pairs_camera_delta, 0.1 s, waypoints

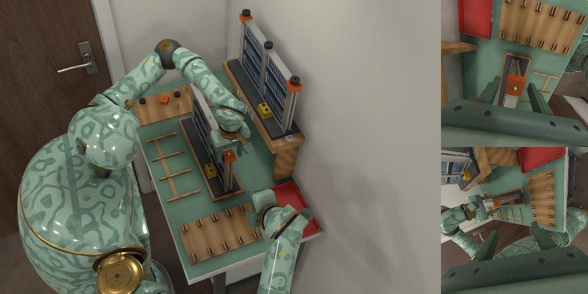R 83 147 1070, -25 -8 96, 26 95 15, 69. L 28 26 1326, -1 60 80, -93 28 -22, 58. Base. Camera 1259, 1 -61 -79

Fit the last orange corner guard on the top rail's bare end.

R: position x=+0 y=+0 z=-1 rotation rx=+0.0 ry=+0.0 rz=+0.9 | L: position x=-1 y=-11 z=-15 rotation rx=+0.0 ry=+0.0 rz=-0.2 | base forward=+0 left=+0 turn_left=+0.0
